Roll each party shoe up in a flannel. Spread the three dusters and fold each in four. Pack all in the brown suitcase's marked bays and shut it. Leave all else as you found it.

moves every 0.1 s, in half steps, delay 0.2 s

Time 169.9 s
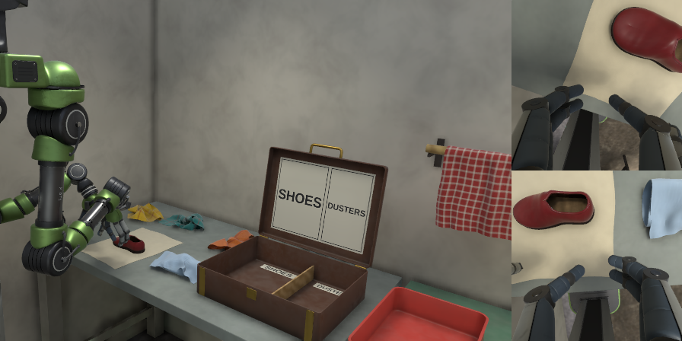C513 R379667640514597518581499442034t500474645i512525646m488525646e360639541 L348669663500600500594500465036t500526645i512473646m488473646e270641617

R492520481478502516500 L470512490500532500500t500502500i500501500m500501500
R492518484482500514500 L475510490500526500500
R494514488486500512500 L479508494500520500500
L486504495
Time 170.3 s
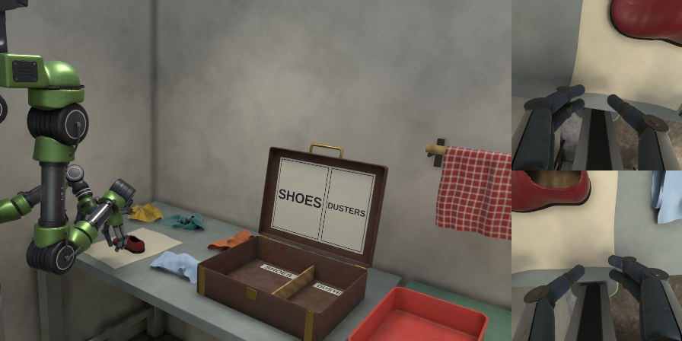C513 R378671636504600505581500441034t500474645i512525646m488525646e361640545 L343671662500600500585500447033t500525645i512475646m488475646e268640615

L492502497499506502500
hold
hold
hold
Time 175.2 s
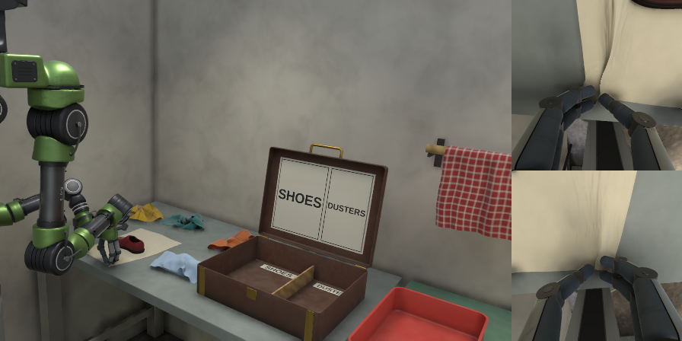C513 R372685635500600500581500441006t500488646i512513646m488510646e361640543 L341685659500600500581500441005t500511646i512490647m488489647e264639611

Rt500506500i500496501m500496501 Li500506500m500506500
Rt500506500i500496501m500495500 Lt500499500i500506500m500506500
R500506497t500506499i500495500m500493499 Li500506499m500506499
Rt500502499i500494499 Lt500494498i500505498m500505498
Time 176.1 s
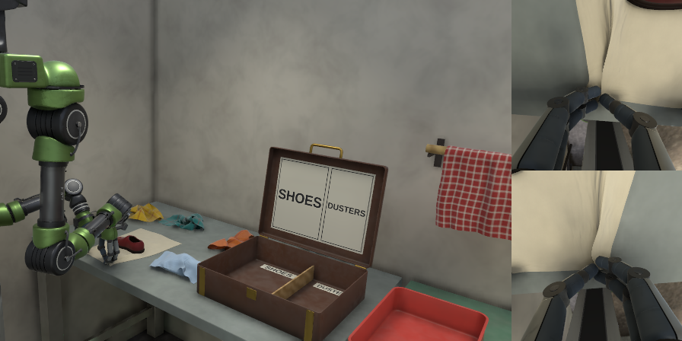C513 R371685636500600500581500441000t500494646i512507647m488501646e361640543 L341685659500600500581500441000t500512646i512497647m488495647e264640611

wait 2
R501500498 L497500500
R501494498 L497494500
R503484500 L499484502t500486494
R504474501 L502474504m500506498
R505468504 L504470505
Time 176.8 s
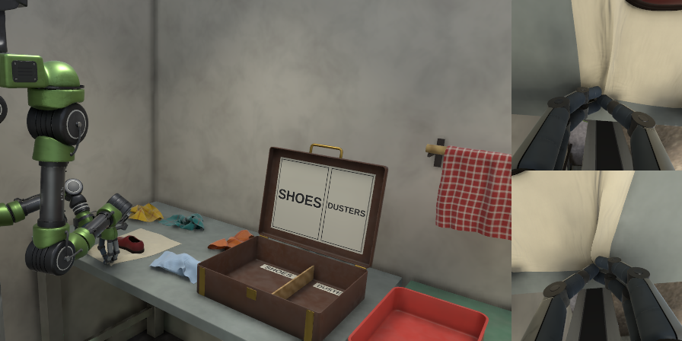C513 R371685636500600500581500441000t500495646i512506647m488500646e361640543 L341685659500600500581500441000t500508644i512498646m488501644e264640611

R508468506 L504470508
R508470509 L507470511
R511470511 L510472513
R512470514 L510474513
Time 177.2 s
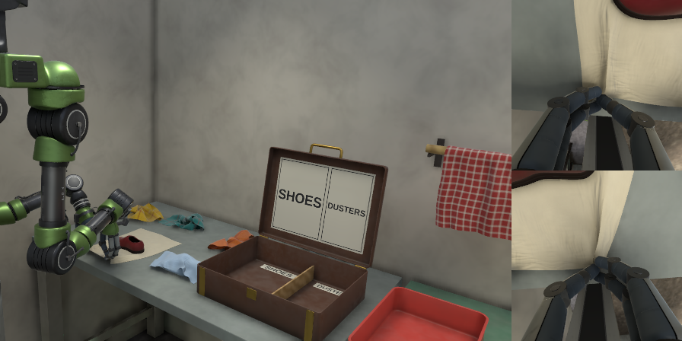C513 R372680636500600500581499441000t500496645i512506647m488501646e362640545 L342680660500600500581500441000t500508644i512498646m488501645e266640612

R510472513 L510474513
R509476512 L510478510
R507482508 L507482508
L505490504
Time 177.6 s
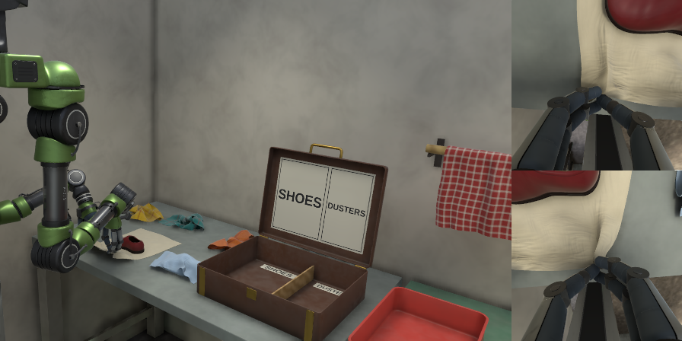C513 R374675639500600500581499441000t500496645i512506647m488501646e363640549 L344676663500600500581500441000t500508644i512498646m488501645e269640615

hold
hold
hold
hold
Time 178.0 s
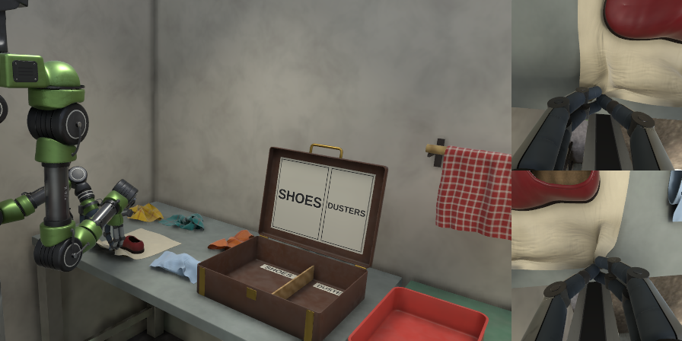C513 R375673640500600499581499441000t500496645i512506647m488501646e363641551 L345673664500600500581500441000t500508644i512498646m488501645e270641617

hold
hold
L498500499
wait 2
R502494504499500502500 L503496502
R507486511498500503500 L508488509499500502500
R514478518496500505500 L514480518495500504500
R520472523495500506500 L519474525494500505500
R524470528494500505500 L521472529491500505500
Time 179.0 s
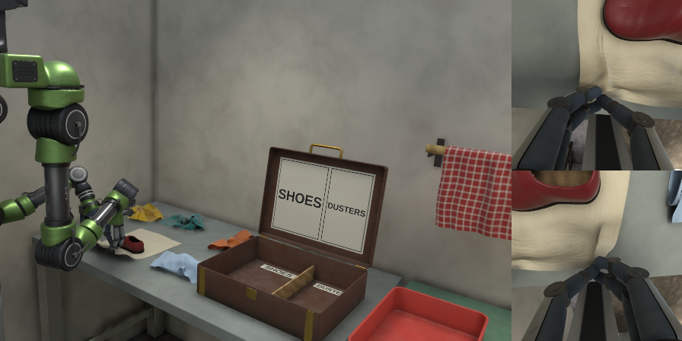C513 R376672641500600499581500442000t500496645i512506647m488501646e364641553 L345673664500600500581500441000t500508644i512498646m488501645e271641618

R524470531494500505500 L522472530492500507500
R526472532491502505500 L524474531491500505500
R527476534489502507500 L526478532491500505500
R529480535488500509500 L527482534489500507500
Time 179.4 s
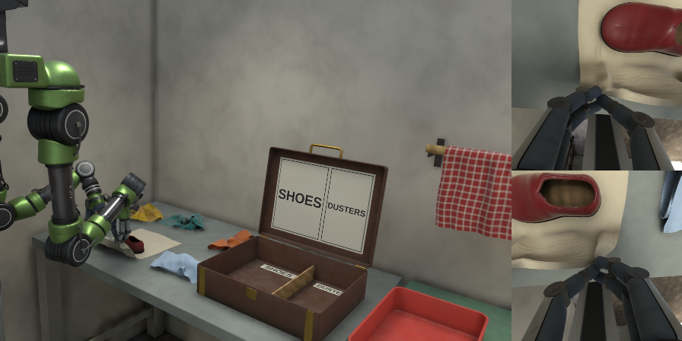C513 R379667645496600495581500442000t500496645i512506647m488501646e367641562 L349669669496600495581500441000t500508644i512498646m488501645e279641625

R529486538488500509500 L529486535488500509500
R531490539488500509500 L529490535487500510500
R531492539488500509500 L527494536487500510500
R529496538487500510500 L527498536487500510500
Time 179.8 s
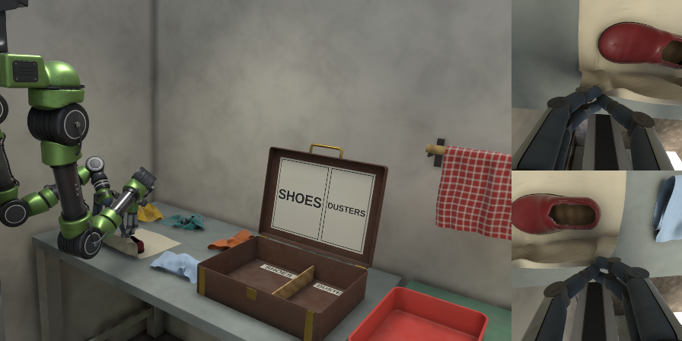C513 R384664652491599489581500441000t500496645i512506647m488501646e372639573 L353666675492599489581500441000t500508644i512498646m488501645e287640633

R529500538487500510500 L527502536487500510500
R529506538484500511500 L529506535484500511500
R529512538484500511500 L529510535484500511500
R527516536483500512500 L527516534483500512500
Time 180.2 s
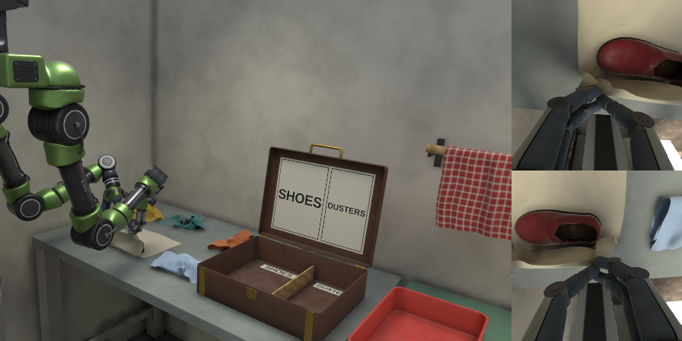C513 R389663658485597481581501441000t500496645i512506647m488501646e378636584 L358665681486597480581500441000t500508644i512498646m488501645e295637642

R527520536483500512500 L526520532483500512500
R527524534482500514500i500489495 L524524531482500514500
R526528532482500514500 L525526530482500514500
R522534530481500515500 L522530527482500514500
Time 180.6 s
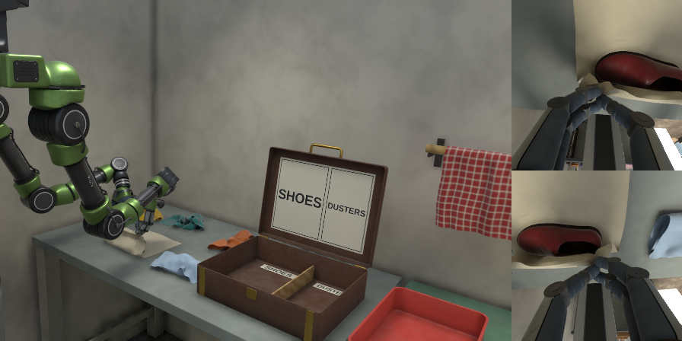C513 R394666665478593471581500441000t500496645i512506647m488501646e383631594 L363668687479593470581500441000t500508644i512498646m488501645e303632652

R520536526481500515500 L522534524481500515500
R517540523478500516500 L519536525479500514500
R516540522478500516500 L518536522478500516500
R513534520481500515500 L514532518480500513500
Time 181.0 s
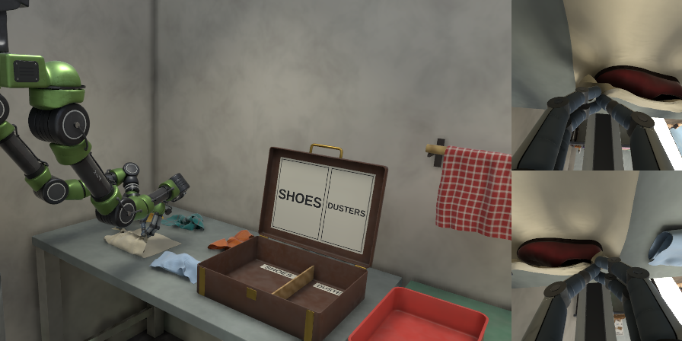C513 R398672670470586460581500441000t500496645i512506647m488501646e390624605 L367673692471587460581500441000t500508644i512498646m488501645e311625661

R509524512486500512500 L509524512486500512500
R505514504492500507500 L502512507492500507500
hold
hold
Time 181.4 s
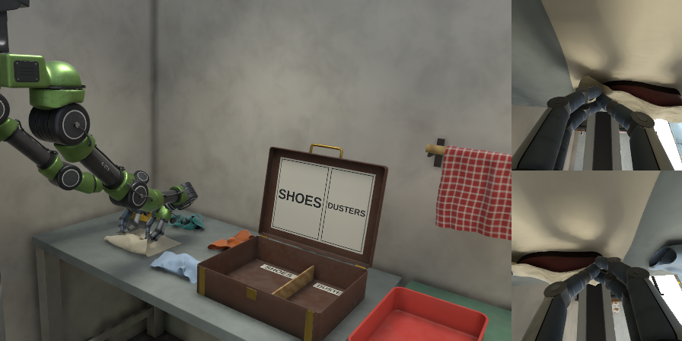C513 R401678674462578449581501441000t500496645i512506647m488501646e397612617 L370679696463578449581500441000t500508644i512498646m488501645e320614671

hold
hold
hold
Rt500513494i500490495m500492496 Lt500490496i500509496m500505497
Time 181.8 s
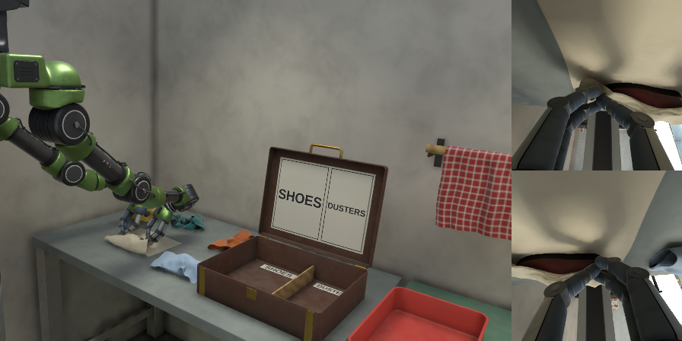C513 R401678674461576448581501441000t500496645i512506647m488501646e398609619 L370679696462577448581500441000t500508644i512498646m488501645e322611673

Rt500505496i500496497m500499498 Lt500497498i500502498m500498499
Rt500490499i500509499m500513500 Lt500509500i500488500m500484501
Rt500482500i500515499m500518500 Lt500517501i500479500m500479501
Rt500479501i500519500m500518500 Lt500519502i500477501
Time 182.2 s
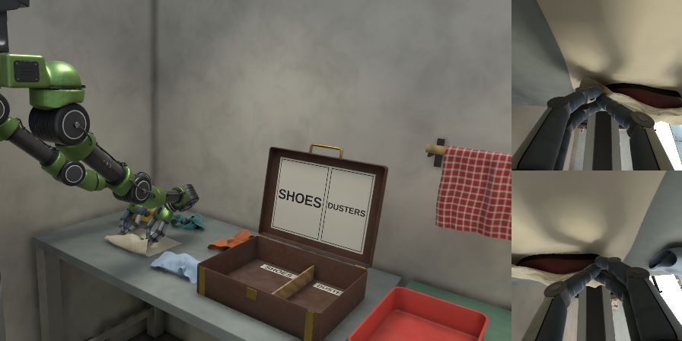C513 R401678674462576448581501441000t500496645i512506647m488502646e398609619 L370679696462577448581500441000t500508644i512497646m488500645e322611673

Rt500482501m500517501 Lt500513501i500485500m500485501
Rt500491501i500508501m500510501 Lt500505500i500493500m500491501
Ri500503501 L498498496t500501500
Rt500500501
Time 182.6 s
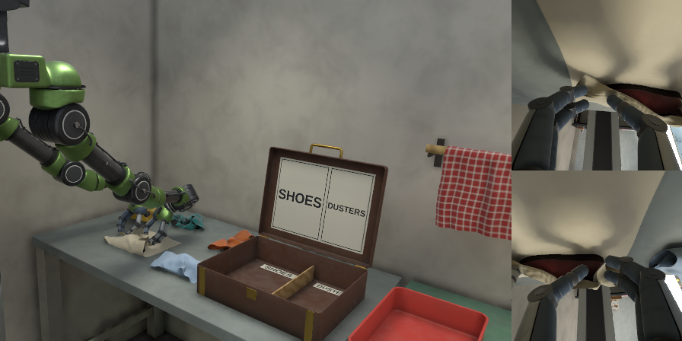C513 R401679674462577448581501441027t500477645i512523646m488519646e398610619 L370679696462577448581500441029t500525645i512477647m488481646e321611673

Rt500501500
Ri500499500
hold
hold
hold
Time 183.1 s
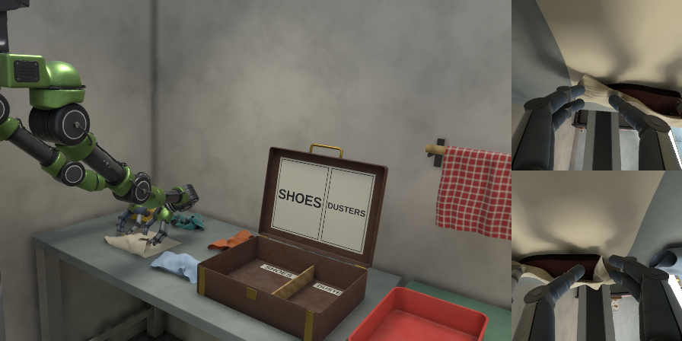C513 R401679674462577448581501441034t500474646i512525647m488525647e398610619 L370679696462577448581500441034t500526645i512475646m488475647e321612673

hold
hold
L498496496
R498496496
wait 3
R503492502504500495500 L501492506505498496500
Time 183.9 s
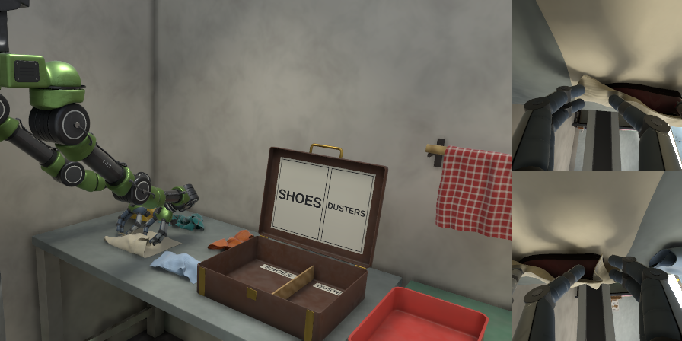C513 R401678674462577448581501441034t500474646i512525647m488525647e398610619 L370679696462577448581500441034t500526645i512475646m488475647e321612673

R508486509510500490500 L506484512512498491500
R517478518521500483500 L510474523519500485500
R522472524529500479500 L514468531529500479500
R530470530532500474500 L519466540533500477500
R532472534535500474500 L521470544534500476500
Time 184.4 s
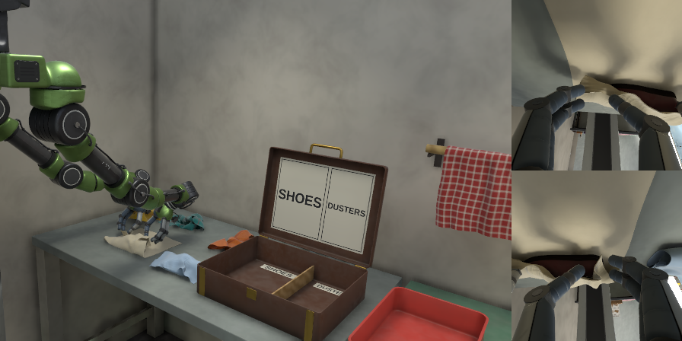C513 R403677676465581452581500441034t500474646i512525647m488525647e397613617 L371677698466581453581500442034t500526645i512475646m488475647e319614671

R535476537535500474500 L525474547534500476500
R538478539535500474500 L525478550535500474500
R541482542534500473500 L527482554535500474500
R543486543532500474500 L527486554534500476500
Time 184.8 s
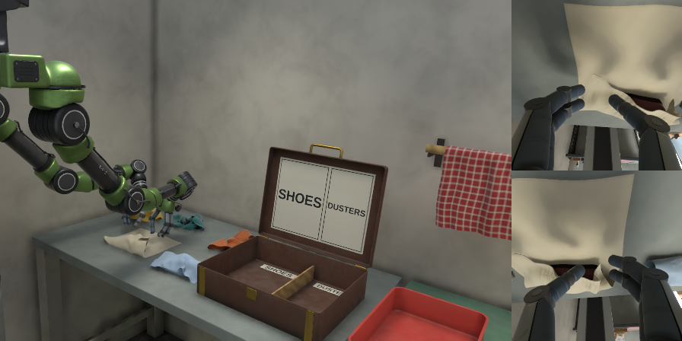C513 R408673682478593470581500441034t500474646i512525647m488525647e394618612 L375673706479593470581500442034t500526645i512475646m488475647e316619668

R543496543530500478500 L530494556530500478500
R543504543526500482500 L530504553526500482500
R536510538521500486500 L525510547521500486500
R528510529514500488500 L519512535515500491500
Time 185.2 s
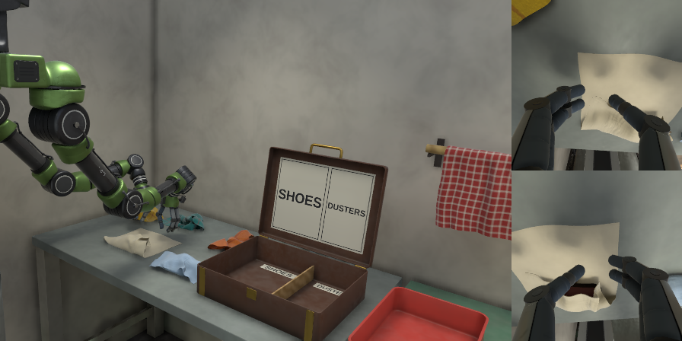C513 R416670690493599489581499441034t500474646i512525647m488525647e393620610 L381670716493599489581500442034t500526645i512475646m488475647e314620667

R515508517 L510508520
hold
L500498500501500498500
hold
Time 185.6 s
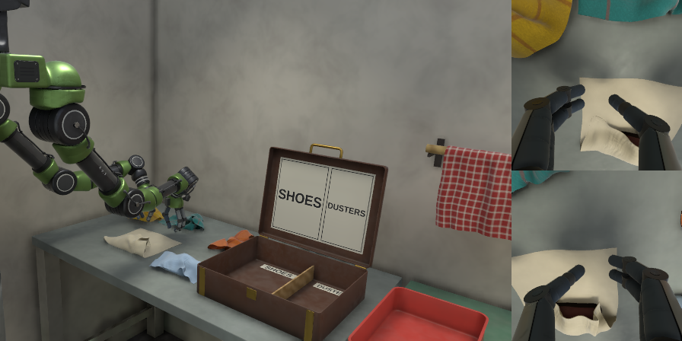C513 R422672697500600499581499441034t500474646i512525647m488525647e394619610 L385673724499600499581500442034t500526645i512475646m488475647e315619668

hold
R500504497 L498504499
R500510497502498501500 L498512499
R500520497 L498522499
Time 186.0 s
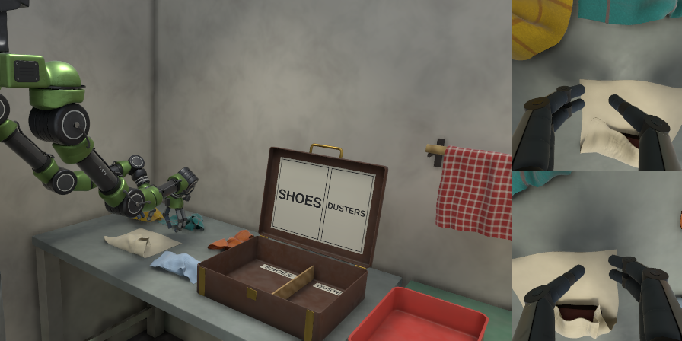C513 R422673697501600499581499441034t500474646i512525647m488525647e394619611 L385672724500600499581500442034t500526645i512475646m488475647e315619668

R498526496 L500528497
R498532496 L500530497501500498500
R498532496 L501532498
R498532496 L501532498
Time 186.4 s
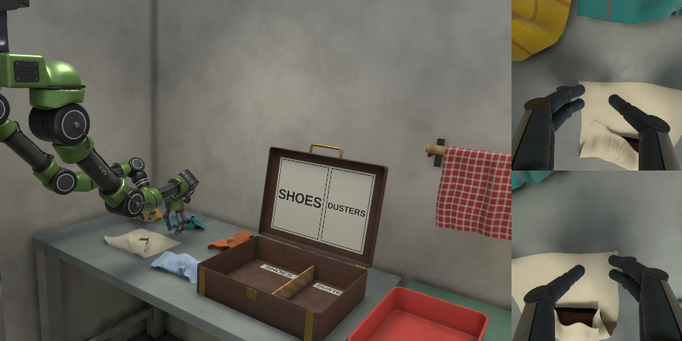C513 R422676697500600500581500442034t500474646i512525647m488525647e395619610 L385676724499600499581500442034t500526645i512475646m488475647e315619668

R498532496 L501532498
R500526497 L500526497
R500520497502500501500 L498520499
R500510497
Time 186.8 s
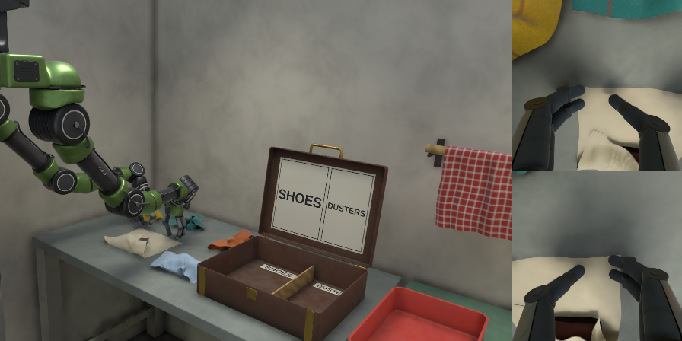C513 R422682696500600500581500442034t500474646i512525647m488525647e395619610 L385682724500600500581500442034t500526645i512475646m488475647e315619668

L498504499
hold
hold
hold
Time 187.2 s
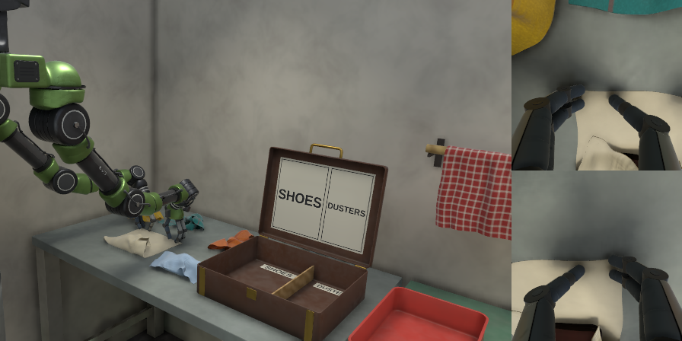C513 R422685696499600500581501442034t500474646i512525647m488525647e395619610 L385685724500600500581500442034t500526645i512475646m488475647e315619668

R498500499 L498500499
R498502499 L498502499
R498506499 L498506499
R500506497 L500508497
R500508497 L500510497
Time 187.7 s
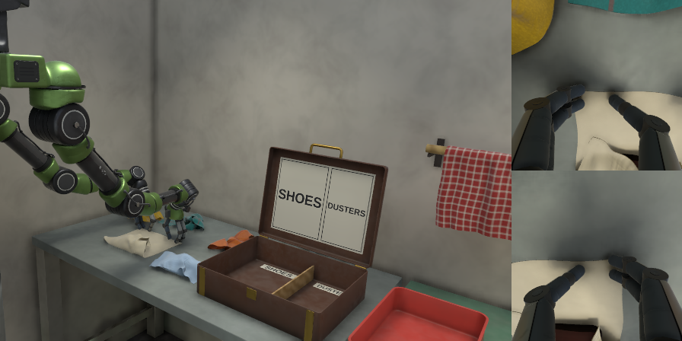C513 R422685696499600500581501442034t500474646i512525647m488525647e395619610 L385685724500600500581500442034t500526645i512475646m488476646e315619669

hold
Lm500499501
R498506499i500501500 L498506499
hold
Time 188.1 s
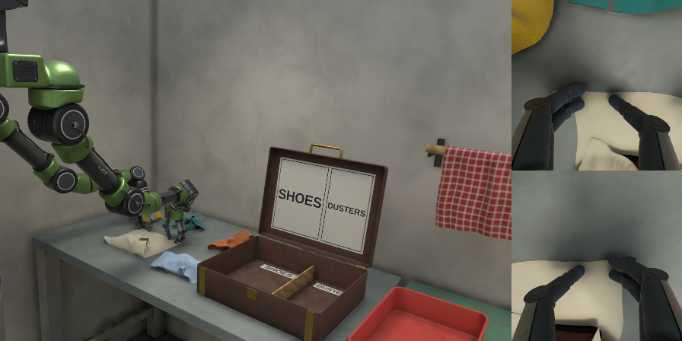C513 R422685696500600500581500442033t500474646i512524646m488524646e395618611 L385685724500600500581500442034t500526645i512475646m488475646e316618669

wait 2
Lt500501501m500499502
Rm500502501
hold
Ri500502501
L500508497t500501500m500498501
Rt500505500i500496501m500496501 L501508496t500494499i500504500m500505500
R494506501 L502506494
R493506502t500505500 L505506494i500504500
R490506503t500505500i500495500m500495500 L505504494t500495500i500504500m500504500
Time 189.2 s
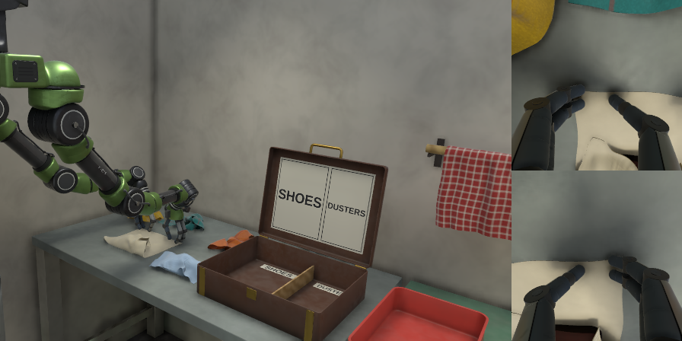C513 R422685696500600500581500442033t500475646i512525646m488525646e395618611 L385685724500600500581500442033t500526646i512475646m488476646e316618669

R492504501t500505500i500495500m500495500 L505506494t500496500i500504500m500504500
R490504503t500505500i500495500m500495500 L506506492t500496500i500504500
R492504504t500506500i500495500m500496500 L506506492t500496500i500504500m500503501
R492506504t500506500i500495500m500496500 L506506492t500496500i500504500m500503501
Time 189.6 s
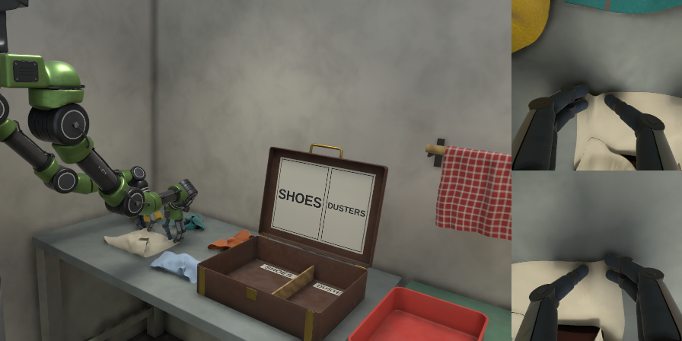C513 R421685697500600500581500442022t500480646i512519646m488519646e395618611 L386685724500600500581500442021t500519645i512480646m488482646e316618669

R493504502t500506500i500495500m500496501 L505504494t500496500i500504500m500503501
R493504502t500506500i500495500m500496501 L506506492t500496500i500504500m500503501
R493506502t500506500i500495500m500496501 L506506492t500496500i500504500m500503501
R493506502t500506499i500495500m500495500 L506506492t500496501i500504501m500503501
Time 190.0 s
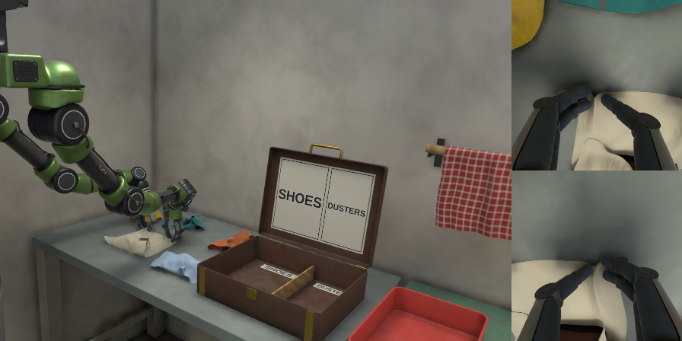C513 R420685698500600500581501442011t500486646i512514647m488515646e394618612 L387685723500600500581500442012t500514645i512485646m488486646e317618668

R494506501t500506499i500495500m500495500 L503506492t500497501i500504500m500503501
Rt500506499i500495500m500495500 Lt500496501i500505500m500503501
Ri500495500 Lt500495500i500506500m500504501
Rt500506500i500495500m500496501 Lt500495500i500505500m500504501
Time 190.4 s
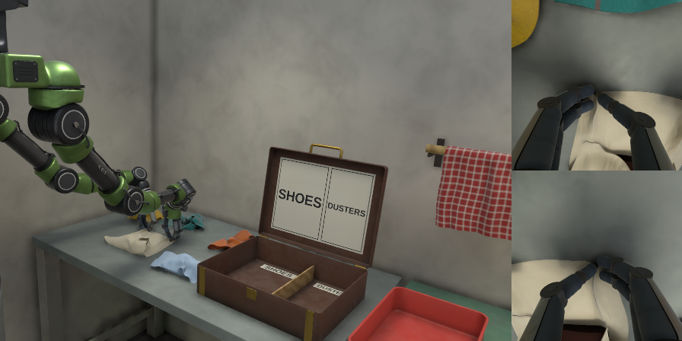C513 R419685699499600500581501442000t500492646i512509647m488510646e394618612 L388685722500600500581500442004t500510645i512488647m488490646e317618668

Ri500495500m500495501 Lt500499500i500506500m500502500
Rt500502499i500495500m500495500 Li500507499m500500499
Rt500507497i500496498m500496498 Li500508499
Rt500512494i500492496m500492496 Lt500496498i500504498m500502499
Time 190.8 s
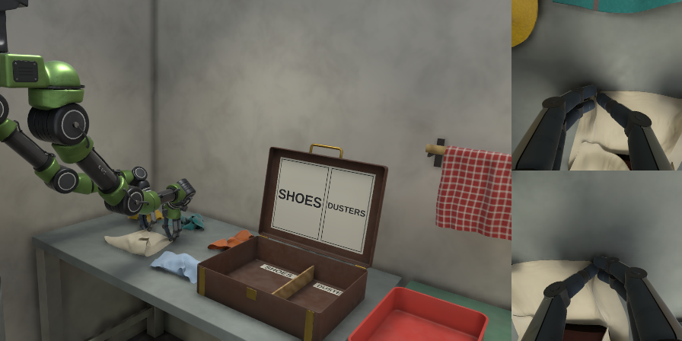C513 R419685699499600501581501442000t500494647i512504647m488507647e394618612 L389685722500600500581500442000t500508647i512491648m488491647e317618668

Rt500517492i500489494m500489495 Lt500492496i500506497m500506498
Rt500517492m500488495 Lt500487494i500509495m500510497
Lt500485493i500512495m500512496
Lt500485493
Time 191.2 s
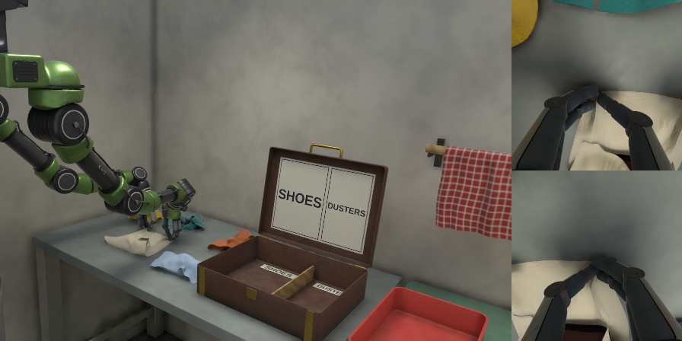C513 R419685699499600501581501442000t500495646i512501646m488506647e394618612 L389685722501600500581500442000t500508646i512493647m488491646e317618668

Li500507497
R499504494 L496502499
R499498494 L495498496
R499490492 L494488495
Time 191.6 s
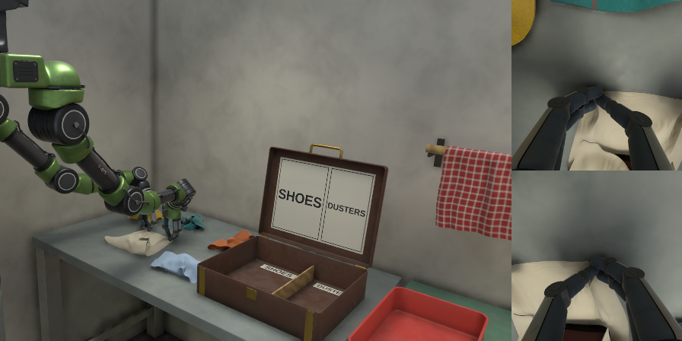C513 R419685699499600501581501442000t500495646i512501646m488506647e394618612 L389685722501600500581500442000t500507645i512499645m488493646e317618668

R499478489500502497500 L492476494503500500500
R497468488501502496500 L491466493
R494464485505502494500 L489464489505500496500
R492464481508500493500 L487464487508500496500
